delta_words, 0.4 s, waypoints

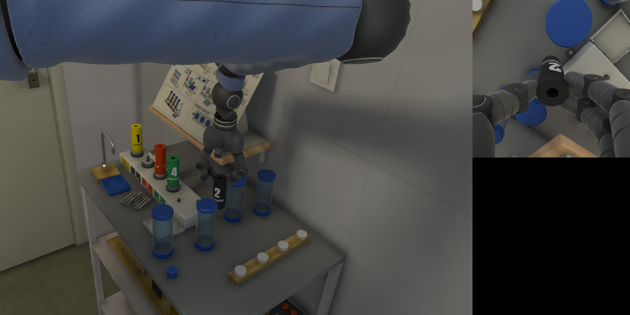R 10 624 939, 0 99 12, -97 -2 22, 25, tips 0 -25 176, 15 24 178, -15 21 177. Base. Camera 814, 4 51 86, 100 -8 0

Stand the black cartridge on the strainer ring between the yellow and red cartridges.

R left 143 up 14 away 56 ccw 1 tipleft 1 close 15t500519493i500483494m500487495 B500500500
